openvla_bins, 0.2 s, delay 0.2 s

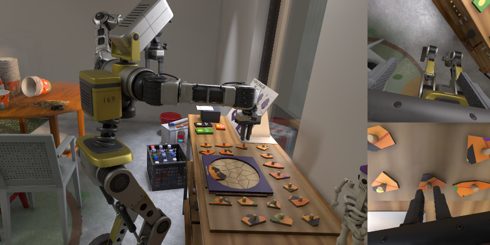R 293 72 1257, -6 94 34, -97 3 -26, 18. L -155 -254 1365, -6 94 34, 61 31 -73, 110. Base. Camera 549, 6 -94 -34

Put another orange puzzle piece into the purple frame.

127 136 132 128 128 129 69 128 128 128 128 128 128 255 128 128 128
